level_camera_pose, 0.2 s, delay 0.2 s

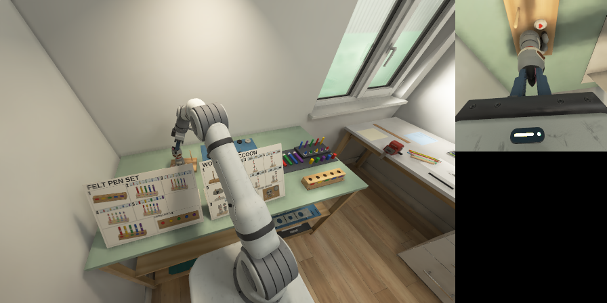R -295 585 677, -36 93 -5, 13 0 -99, 17. Base. Camera 755, 0 68 73, 100 0 0
R426646419464593495513500401017 B500500500

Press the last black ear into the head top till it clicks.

R426645419464593495513500401032
